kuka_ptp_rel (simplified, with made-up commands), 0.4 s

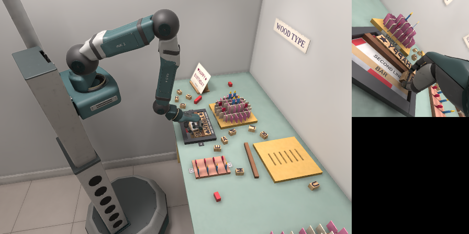R joints 38 65 129 -64 -7, 407 -258 31, 14 -21 -97, 83 -52 23, 15, tips 15 26 124, 16 68 125, 6 45 63. Torso joints 817. Base. Camera -128 -844 824, 44 61 -66, 79 -62 -5

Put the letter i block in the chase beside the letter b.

PTP_REL {A1 -0.03, A2 0.03, A3 -0.22, A4 0.19, A5 0.02}
GRIP(14.6)
SET_thumb({thumb_x -1.2, thumb_y -17.7, thumb_z 5.0})
SET_index({index_x -1.6, index_y 16.6, index_z 4.3})
